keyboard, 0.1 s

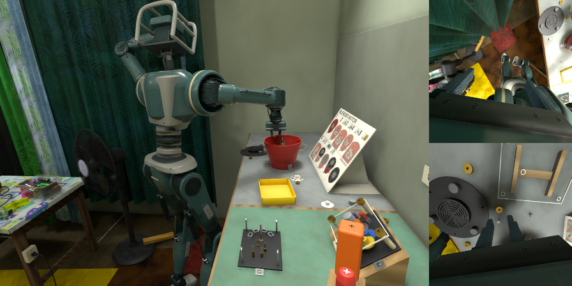R 323 470 1407, 0 100 0, 98 0 -21, 30. L -214 18 1500, 0 100 0, 69 0 -73, 110. Base. Camera 541, -2 30 95, 100 8 0

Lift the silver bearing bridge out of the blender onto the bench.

R> r19 s12 z2
